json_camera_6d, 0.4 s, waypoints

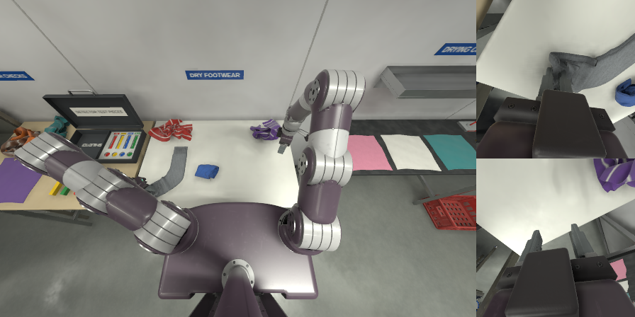R 227 -64 815, 0 49 87, 35 -82 46, 60. L -461 168 838, 23 33 91, 77 -63 3, 14. Base. Head 0 60. Camera 1688, 0 -50 -87
{"right": {"position": [0.227, -0.064, 0.815], "rotation": [-0.938, -0.301, 0.171, 0.346, -0.818, 0.460], "gripper": 0.060}, "left": {"position": [-0.461, 0.168, 0.838], "rotation": [-0.588, -0.699, 0.407, 0.774, -0.632, 0.034], "gripper": 0.014}, "base": [0.000, 0.000, 0.000], "head": [0.000, 1.048]}

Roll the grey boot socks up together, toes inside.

{"right": {"position": [0.227, -0.064, 0.815], "rotation": [-0.938, -0.302, 0.170, 0.346, -0.818, 0.460], "gripper": 0.060}, "left": {"position": [-0.460, 0.167, 0.837], "rotation": [-0.588, -0.699, 0.406, 0.741, -0.667, -0.076], "gripper": 0.002}, "base": [0.000, 0.000, 0.000], "head": [0.000, 1.048]}
